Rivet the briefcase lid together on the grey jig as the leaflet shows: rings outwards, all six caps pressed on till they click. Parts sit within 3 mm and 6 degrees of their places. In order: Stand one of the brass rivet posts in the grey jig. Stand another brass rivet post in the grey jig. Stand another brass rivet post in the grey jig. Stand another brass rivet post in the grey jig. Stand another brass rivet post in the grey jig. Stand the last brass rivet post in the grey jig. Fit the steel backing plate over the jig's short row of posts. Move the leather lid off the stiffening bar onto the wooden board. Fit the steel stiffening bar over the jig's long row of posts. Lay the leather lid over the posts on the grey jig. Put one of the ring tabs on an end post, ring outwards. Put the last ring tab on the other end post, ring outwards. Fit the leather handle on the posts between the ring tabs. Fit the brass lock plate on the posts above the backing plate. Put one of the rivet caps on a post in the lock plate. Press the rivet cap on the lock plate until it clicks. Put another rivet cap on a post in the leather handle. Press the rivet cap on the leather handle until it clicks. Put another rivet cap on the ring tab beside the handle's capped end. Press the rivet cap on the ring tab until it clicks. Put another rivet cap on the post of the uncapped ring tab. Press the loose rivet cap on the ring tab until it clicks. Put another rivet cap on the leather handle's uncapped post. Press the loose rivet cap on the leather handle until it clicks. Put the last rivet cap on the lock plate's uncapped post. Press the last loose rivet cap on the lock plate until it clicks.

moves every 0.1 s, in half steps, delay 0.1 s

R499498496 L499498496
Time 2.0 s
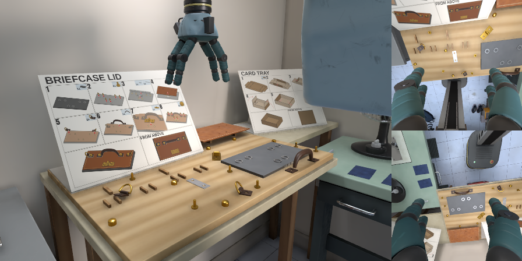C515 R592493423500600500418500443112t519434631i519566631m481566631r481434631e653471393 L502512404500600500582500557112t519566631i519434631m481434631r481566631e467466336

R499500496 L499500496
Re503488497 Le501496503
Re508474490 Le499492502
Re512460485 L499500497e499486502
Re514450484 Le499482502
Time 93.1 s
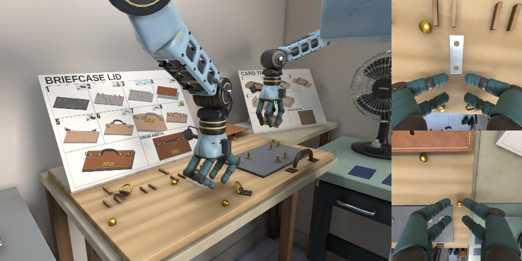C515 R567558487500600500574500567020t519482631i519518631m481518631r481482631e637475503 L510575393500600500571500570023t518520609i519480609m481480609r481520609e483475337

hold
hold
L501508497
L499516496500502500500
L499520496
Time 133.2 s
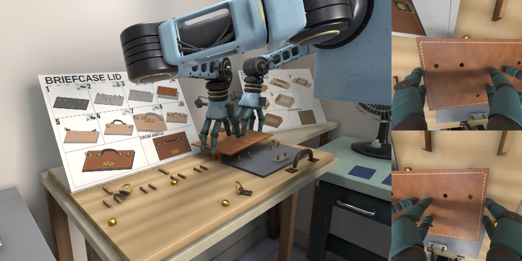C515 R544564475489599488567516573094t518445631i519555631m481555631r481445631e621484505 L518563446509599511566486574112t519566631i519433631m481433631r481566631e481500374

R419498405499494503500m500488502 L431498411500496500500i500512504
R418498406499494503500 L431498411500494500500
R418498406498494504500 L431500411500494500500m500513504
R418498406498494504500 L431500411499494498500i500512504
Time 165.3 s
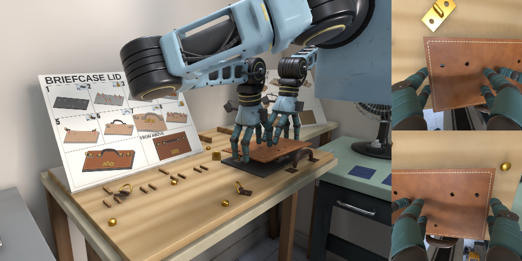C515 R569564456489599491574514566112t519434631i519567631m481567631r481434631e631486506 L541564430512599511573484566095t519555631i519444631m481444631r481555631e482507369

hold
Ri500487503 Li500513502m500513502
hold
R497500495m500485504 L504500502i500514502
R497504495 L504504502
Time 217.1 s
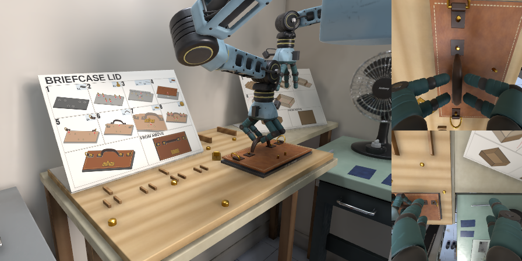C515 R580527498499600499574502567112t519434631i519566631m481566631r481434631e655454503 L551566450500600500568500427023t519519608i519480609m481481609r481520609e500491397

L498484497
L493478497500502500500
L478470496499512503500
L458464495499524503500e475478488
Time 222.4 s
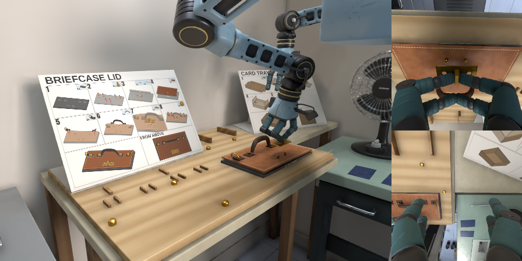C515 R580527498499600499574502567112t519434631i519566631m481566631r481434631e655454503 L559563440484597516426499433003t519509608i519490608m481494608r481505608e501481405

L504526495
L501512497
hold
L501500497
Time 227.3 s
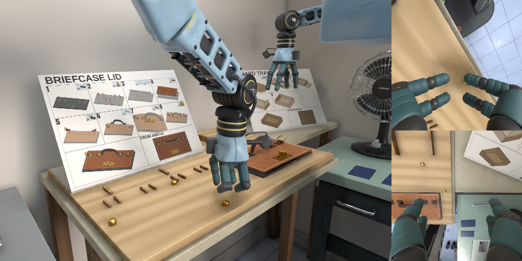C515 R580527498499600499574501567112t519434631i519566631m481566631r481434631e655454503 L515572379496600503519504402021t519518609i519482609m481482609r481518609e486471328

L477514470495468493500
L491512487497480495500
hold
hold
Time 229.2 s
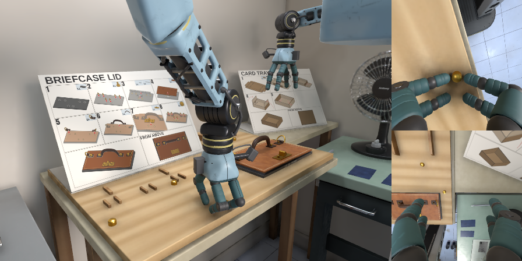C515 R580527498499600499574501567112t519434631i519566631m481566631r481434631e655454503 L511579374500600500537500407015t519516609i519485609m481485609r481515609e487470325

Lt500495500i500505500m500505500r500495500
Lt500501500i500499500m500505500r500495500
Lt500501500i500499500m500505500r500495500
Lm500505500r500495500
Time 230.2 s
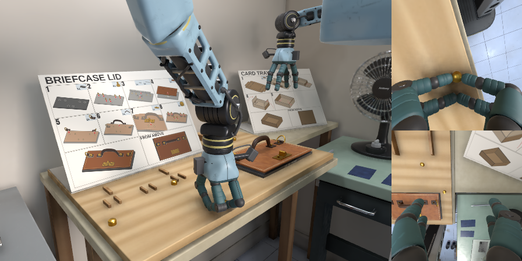C515 R580527498499600499574501567112t519434631i519566631m481566631r481434631e655454503 L511579374500600500537500407011t519514608i519487608m481494608r481506608e487470325

Lt500497499
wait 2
L502496499
L502490499
L502486499
L504482502
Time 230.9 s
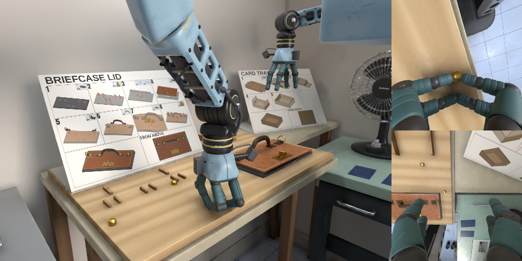C515 R580527498499600499574501567112t519434631i519566631m481566631r481434631e655454503 L511578374500600500537500407010t519513608i519487608m481494608r481506608e487470324

L515478514499496503500
L530474533498490501500
L553478558500480500500
L570484580500474500500
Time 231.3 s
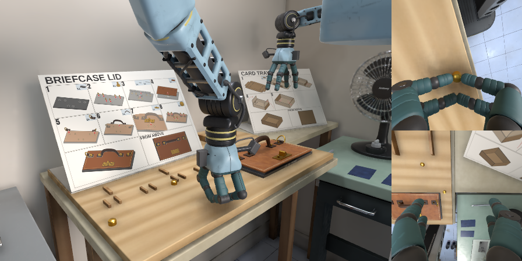C515 R580526498499600499574501567112t519434631i519566631m481566631r481434631e655454503 L513575376500600500540500408010t519513608i519487608m481494608r481506608e487470325

L582488594500470500500
L588488602500470500500
R502500499 L591488603502468499500e497568629
L592490604502468499500e510568630
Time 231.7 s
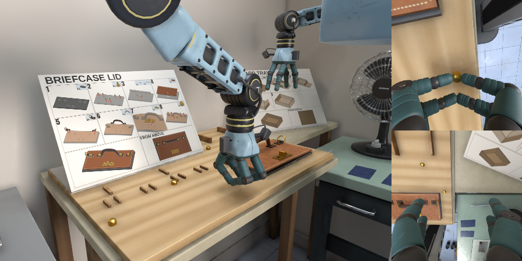C515 R580527498499600499574501567112t519434631i519566631m481566631r481434631e655454503 L528572394500600499556500417010t519513608i519487608m481494608r481506608e483483346

L593490603502468499500
L592490601502470499500
L590488601503470501500
L585490594503470501500
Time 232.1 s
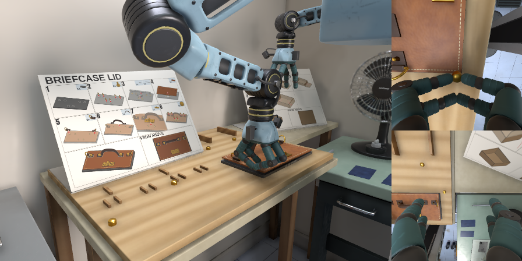C515 R580527498499600499574501567112t519434631i519566631m481566631r481434631e655454503 L543571412500600499571500429010t519513608i519487608m481494608r481506608e489494368

L574492582502468499500
L560494565502470499500
L538500541502474499500
L520504522503480501500
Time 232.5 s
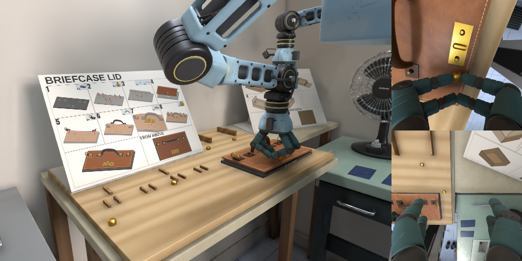C515 R580527498499600499574501567112t519434631i519566631m481566631r481434631e655454503 L556569426500600499583500444010t519513608i519487608m481494608r481506608e497501381

hold
L503502501
hold
hold
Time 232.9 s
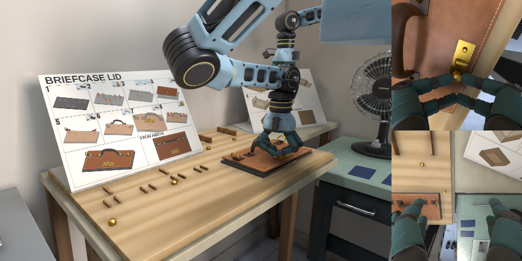C515 R580527498499600499574501567112t519434631i519566631m481566631r481434631e655454503 L557570428500600500586500450010t519513608i519487608m481494608r481506608e499502381

L501500497500500500500
hold
L499500498
L499502498
L499506498t500496498i500504499
L499508498
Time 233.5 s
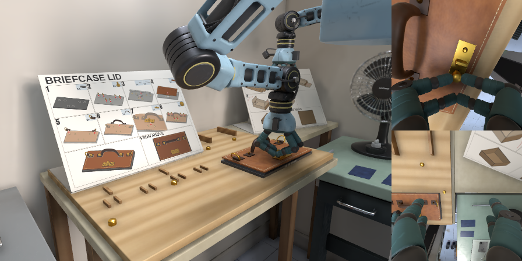C515 R580527498499600499574502567112t519434631i519566631m481566631r481434631e655454503 L557571428500600500586500450010t519513608i519487608m481494608r481506608e499502381

L499510498
L499510498
L501510497
L501508497i500506497
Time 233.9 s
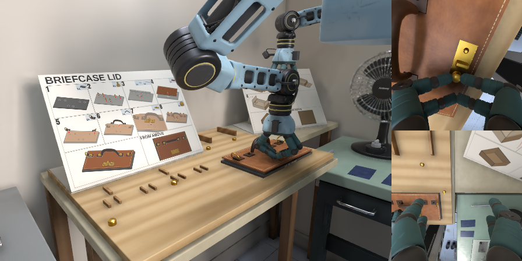C515 R580527498499600499574502567112t519434631i519566631m481566631r481434631e655454503 L557572428500600500586500450010t519512608i519486609m481494608r481506608e499502381

hold
hold
hold
Lt500499499i500503498m500502499r500498499
L501498497t500499500i500499500m500501500r500501500
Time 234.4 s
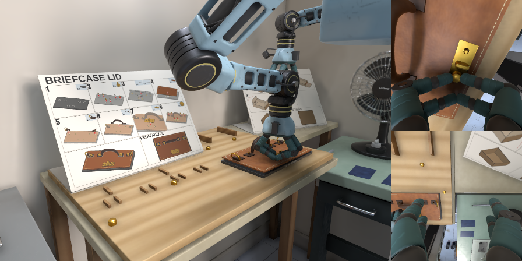C515 R580527498499600499574502567112t519434631i519566631m481566631r481434631e655454503 L557573428500600500586500450010t519512608i519487609m481494608r481506608e499502381

L501492497t500502500i500498500m500498500r500502500
L501486497t500504500i500496500m500496500r500504500
L499488498
Lm500494500r500505500
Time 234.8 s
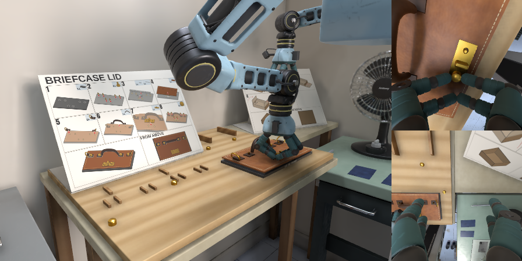C515 R580527498499600499574502567112t519434631i519566631m481566631r481434631e655454503 L557572428500600500586500450014t519514608i519484610m481492608r481508608e499502381

Lt500499500i500501499m500494500r500506500
Lt500499501i500501500m500494501r500505501
hold
Lt500496501i500505500m500504501r500496501
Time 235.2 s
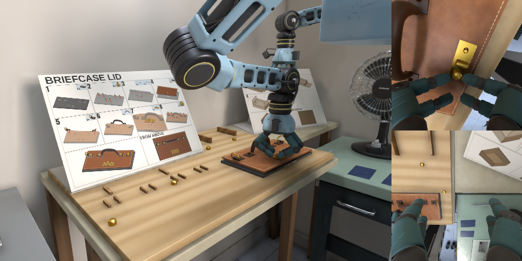C515 R580527498499600499574502567112t519434631i519566631m481566631r481434631e655454503 L557571428500600500586500450016t519516609i519483609m481485609r481514609e499502381

L501498497t500495500i500505500
Lt500495500i500505500r500495500
Lt500495500i500505500m500505500r500495500
L501500497t500495500i500505500m500505500r500495500
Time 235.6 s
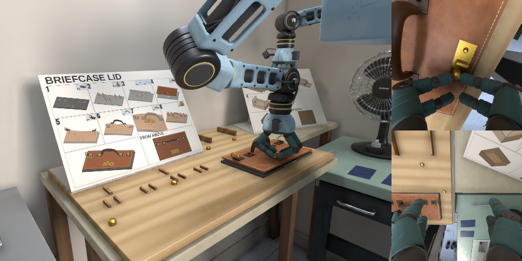C515 R580527498499600499574502567112t519434631i519566631m481566631r481434631e655454503 L557571428500600500586500450007t519511609i519488609m481489609r481510609e499502381

L501502497t500497500i500505500m500505500r500495500
L499504498t500499498i500502498m500501499r500499499
L499508498t500497497i500505496m500502497r500498497
L499512498t500496496i500507494m500504495r500496495
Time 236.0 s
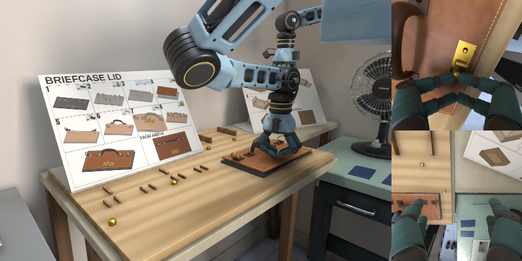C515 R580527498499600499574502567112t519434631i519566631m481566631r481434631e655454503 L557571428500600500586500450004t519510610i519489610m481493609r481507609e499502381

L501514497t500495497m500505496r500495496
L501516497i500507496
L498518497
L498518497
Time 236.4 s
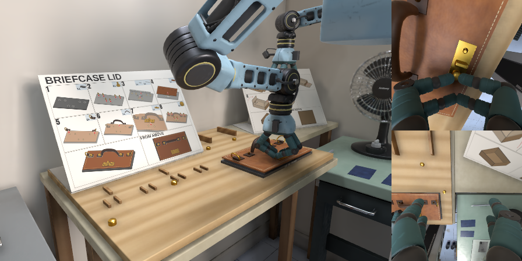C515 R580527498499600499574501567112t519434631i519566631m481566631r481434631e655454503 L558572428500600501586500449005t519509608i519489608m481494607r481506607e499502381

hold
hold
hold
L498508497t500498500i500504499m500502499r500498499
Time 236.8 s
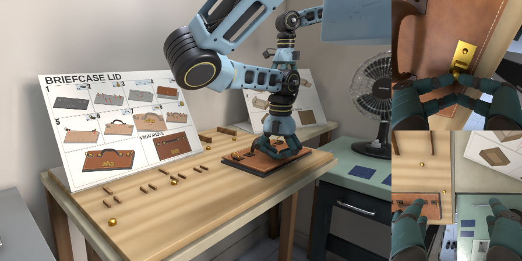C515 R580527498499600499574502567112t519434631i519566631m481566631r481434631e655454503 L558572428500600501586500449005t519509607i519488607m481494607r481506607e499502381

L498500497t500500501i500500501m500500499r500500499
L498496497t500502500i500498500m500498500r500502500
L499494498t500505500i500495500m500496500r500504500
L499490498t500508500i500493500m500490500r500510500
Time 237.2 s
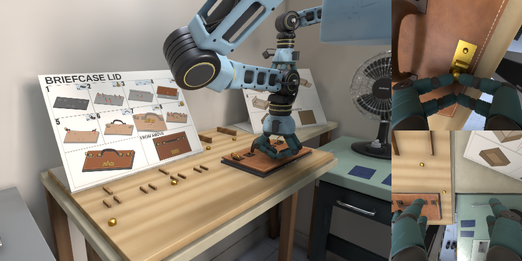C515 R580527498499600499574502567112t519434631i519566631m481566631r481434631e655454503 L557572428500600500586500449008t519511608i519487608m481492608r481508608e499502381

L501488497i500496501m500491501r500509501
L497484495500502500500t500504501i500498501m500493501r500508501
L491480494500506500500m500496501
L468480486500510500500r500502501
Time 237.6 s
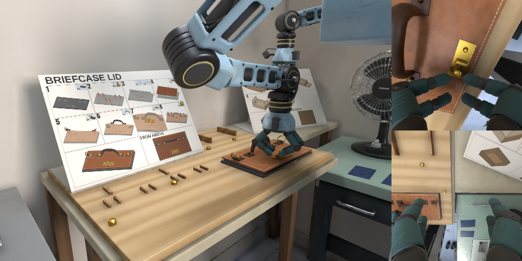C515 R580527498499600499574502567112t519434631i519566631m481566631r481434631e655454503 L557570428500600500586500449019t519518608i519483608m481484608r481516608e498501381

L440484473500512500500
L408492459500514500500
L383500447500514500500
L368504443498514501500
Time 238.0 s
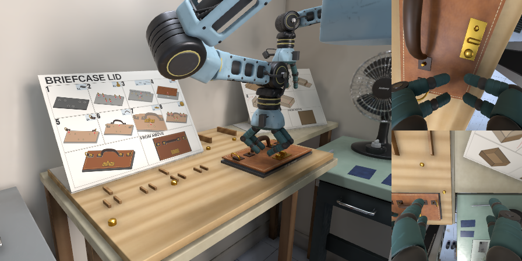C515 R580527498499600499574502567112t519434631i519566631m481566631r481434631e655454503 L546567424500600500582500443019t519518609i519482609m481482609r481518609e492496375

L362504442498514501500
L362504442498514501500
L364504444500514500500
L365504443500514500500
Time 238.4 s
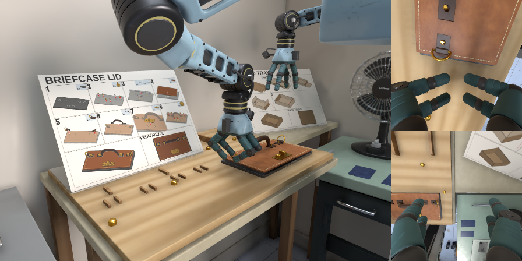C515 R580527498499600499574502567112t519434631i519566631m481566631r481434631e655454503 L522568414500600500577500436019t519518609i519482609m481482609r481518609e483486357

L365502443500514500500
L365504443498514501500
L369506445498514501500
L389516453498512501500
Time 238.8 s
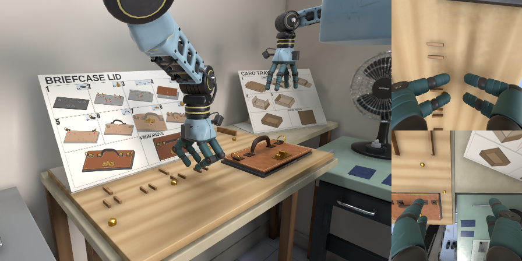C515 R580527498499600499574502567112t519434631i519566631m481566631r481434631e655454503 L496569403501600500570499429019t519518609i519482609m481482609r481518609e482474339

L413524463501510502500
L445526477501506502500
L468522486
L487514492
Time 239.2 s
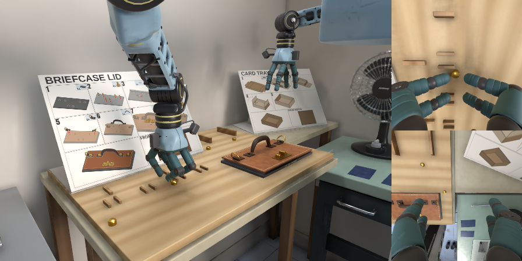C515 R580527498499600499574501567112t519434631i519566631m481566631r481434631e655454503 L484573398500600500567500426019t519518609i519482609m481482609r481518609e483473336

hold
hold
hold
L502510499
L502518499
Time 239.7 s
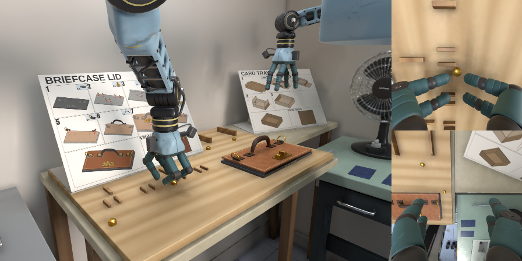C515 R580527498499600499574501567112t519434631i519566631m481566631r481434631e655454503 L483574398500600500567500426019t519518609i519482609m481482609r481518609e483474336

L502522499
L502518499
L502514499
L502510499
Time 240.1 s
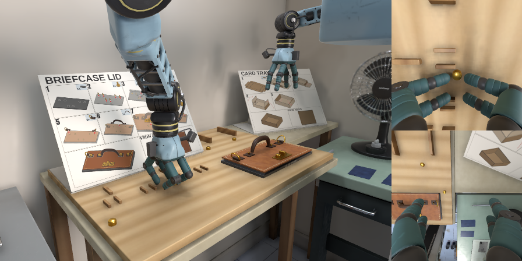C515 R580527498499600499574501567112t519434631i519566631m481566631r481434631e655454503 L483578398500600500567500426019t519518609i519482609m481482609r481518609e483475338

hold
L502502499
hold
hold
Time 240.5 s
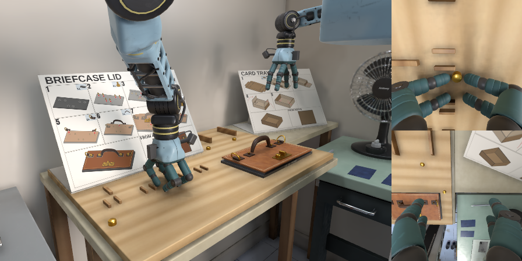C515 R580527498499600499574501567112t519434631i519566631m481566631r481434631e655454503 L483579398500600500567500426019t519518609i519482608m481482609r481517609e483476338

Lt500496501i500504501m500504501r500496501
hold
Lt500495500i500504500m500505500r500495500
Lt500495500i500505500m500505500r500495500
Lt500501500i500499500m500505500r500495500
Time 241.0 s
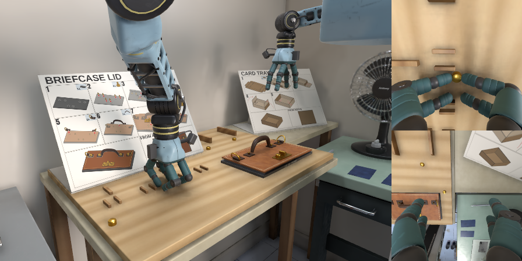C515 R580527498499600499574501567112t519434631i519566631m481566631r481434631e655454503 L483579398500600500567500426012t519514609i519486609m481486609r481513609e483476338

Lt500501500i500499500m500505500r500495500
Lm500505500r500495500
Lm500505500r500495500
Lm500503500r500498500
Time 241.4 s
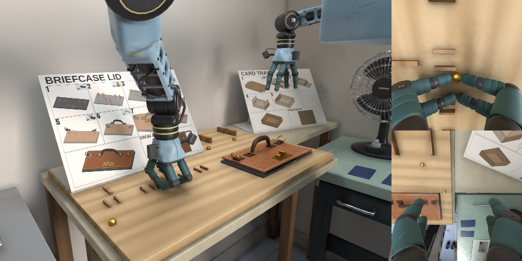C515 R580527498499600499574501567112t519434631i519566631m481566631r481434631e655454503 L483579398500600500567500426013t519514609i519485609m481493609r481507609e483476338

Lt500499500i500503499m500501499r500499499
Lt500497498i500505497m500503497r500497497
hold
Lt500496498i500505497m500504497r500496497
Lt500497499i500505498
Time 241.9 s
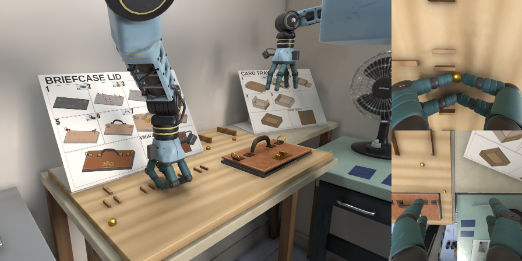C515 R580527498499600499574501567112t519434631i519566631m481566631r481434631e655454503 L483579398500600500567500426011t519513608i519486608m481494608r481506608e483476338

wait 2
L502496499
L502492499
L502484499
L504478502
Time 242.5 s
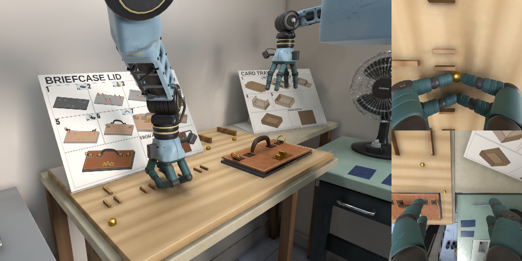C515 R580527498499600499574501567112t519434631i519566631m481566631r481434631e655454503 L483578398500600500567500426010t519513608i519487608m481494608r481506608e483475338

L521472512498500501500
L545466530497500502500
L575464552496500505500
L601464571495500506500
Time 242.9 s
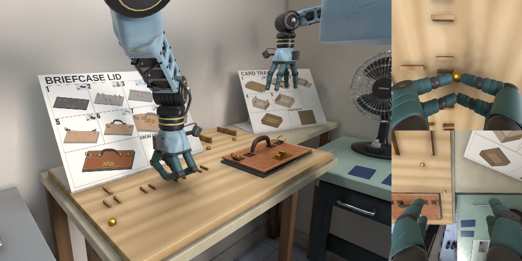C515 R580527498499600499574501567112t519434631i519566631m481566631r481434631e655454503 L489572402499600499567500426010t519513608i519487608m481494608r481506608e482475340

L617466584495500506500
L625466589493500507500e497538614
L629466591493500507500
L630466590493500507500
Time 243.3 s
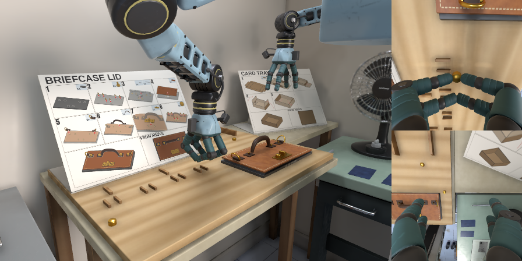C515 R580527498499600499574501567112t519434631i519566631m481566631r481434631e655454503 L507567415495600495567500426010t519513608i519487608m481494608r481506608e481480351

L628472589495500506500
L620484582495500506500
L598510568496502505500
L573532549496500505500
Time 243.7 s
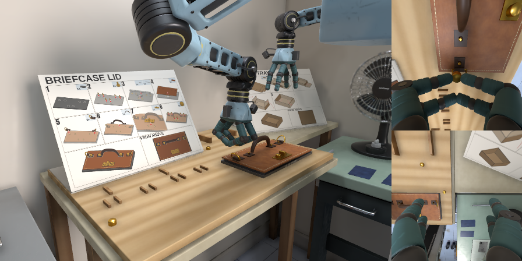C515 R580527498499600499574501567112t519434631i519566631m481566631r481434631e655454503 L528564431491599491567500426010t519513608i519487608m481494608r481506608e486487375

L544536528
L525528515
L509516503
hold
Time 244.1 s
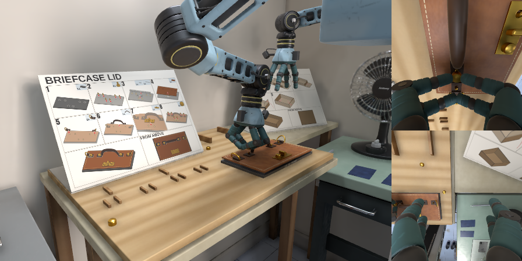C515 R580527498499600499574501567112t519434631i519566631m481566631r481434631e655454503 L536569436489599489567500426010t519513608i519487608m481494608r481506608e494492387

L501502497502502499500
hold
hold
hold
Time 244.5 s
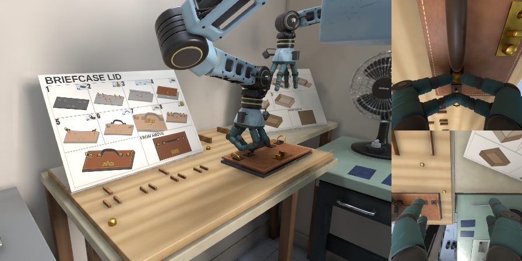C515 R580527498499600499574502567112t519434631i519566631m481566631r481434631e655454503 L536570436489599490566500425010t519513608i519487608m481494608r481506608e494493387

L499500498
L499502498
L499506498
L501508497
L501508497
L501508497
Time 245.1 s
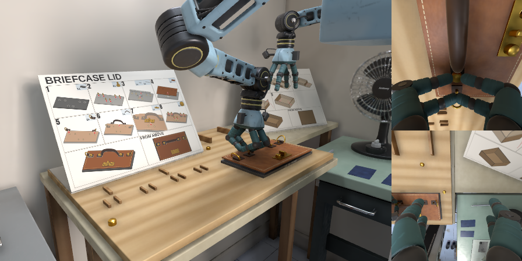C515 R580527498499600499574502567112t519434631i519566631m481566631r481434631e655454503 L536571436489599490566500425010t519513608i519487608m481494608r481506608e494493387

L501508497
L502508499
hold
hold
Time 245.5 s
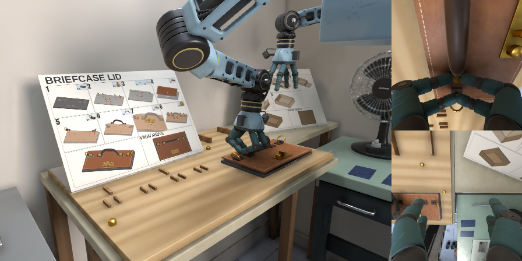C515 R580527498499600499574502567112t519434631i519566631m481566631r481434631e655454503 L536572436489599490567500425010t519513608i519487608m481494608r481506608e495493387

L501500497
hold
hold
Lt500498499i500502499m500502499r500498499
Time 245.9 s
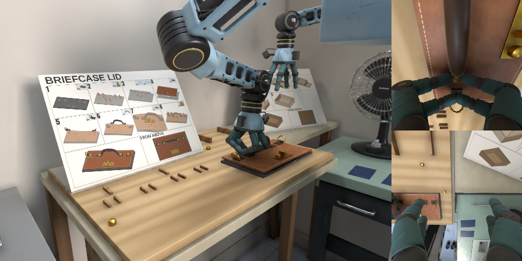C515 R580527498499600499574502567112t519434631i519566631m481566631r481434631e655454503 L536572436489599490567500425010t519513608i519487608m481494608r481506608e495494387

L499496498t500501500i500501500m500499500r500500499
L499492498t500502500i500498500m500498500r500502500
L498486497t500504500i500496500m500496500r500504500
hold
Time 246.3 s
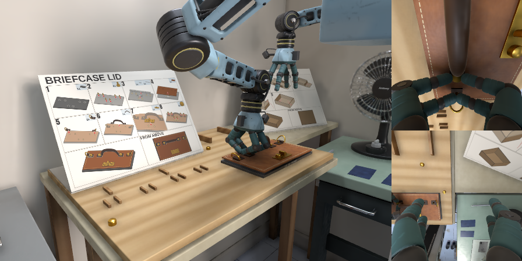C515 R580527498499600499574502567112t519434631i519566631m481566631r481434631e655454503 L536572436489599490566500425013t519515609i519485609m481492608r481507608e494493387

Li500498500m500495500r500505500
Lt500499500i500501500m500494500r500506500
Lm500495501r500506501
Li500501500m500496501r500504501
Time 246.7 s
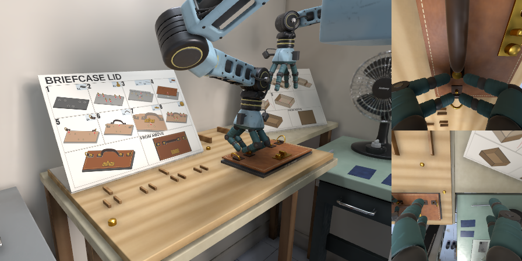C515 R580527498499600499574502567112t519434631i519566631m481566631r481434631e655454503 L536571436489599490566500425017t519516609i519483609m481487608r481513608e494493387

Lt500496501i500505501m500504501r500496501
L501498497t500496500i500505500r500496500
Lt500495500i500505500r500495500
Lt500495500i500505500m500505500r500495500
